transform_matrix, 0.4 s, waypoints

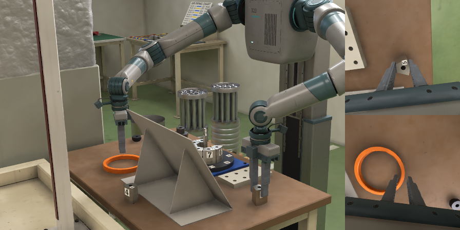R 702 -202 47, 0 0 -100, -38 -92 0, 28. L 525 416 43, 0 0 -100, 0 100 0, 37. Base. Camera 1532 1496 725, -51 -81 -28, -84 54 -3
right matrix: 0.923 -0.384 -0.002 0.702 -0.384 -0.923 0.000 -0.202 -0.002 0.001 -1.000 0.047; gripper: 0.028
left matrix: -1.000 -0.003 -0.003 0.525 -0.003 1.000 -0.001 0.416 0.003 -0.001 -1.000 0.043; gripper: 0.037
base: 0.000 0.000 0.000

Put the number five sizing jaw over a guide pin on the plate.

right matrix: 0.923 -0.386 -0.003 0.703 -0.386 -0.923 -0.002 -0.202 -0.002 0.003 -1.000 0.047
left matrix: -1.000 -0.004 -0.004 0.519 -0.004 1.000 0.002 0.394 0.004 0.002 -1.000 0.080; gripper: 0.027
base: 0.000 0.000 -0.001
